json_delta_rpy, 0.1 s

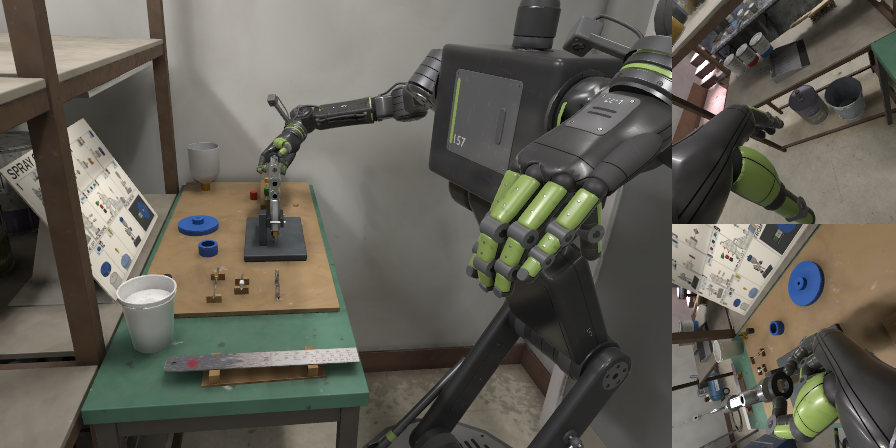R 311 -482 182, 27 96 -1, 67 -19 -71, 17, tips 16 22 107, 18 63 108, 6 45 64, -10 43 57, -22 42 52. L 332 385 352, 0 0 -100, -100 0 0, 96, tips 15 12 123, 21 -106 124, 4 -106 125, -13 -107 122, -28 -104 102. Base. Camera 637 653 534, -37 -84 -40, -92 39 4

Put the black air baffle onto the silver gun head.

{"right": {"grip": 0.02}, "left": {"position": {"x": 0.0, "y": 0.4, "z": -0.1}}}
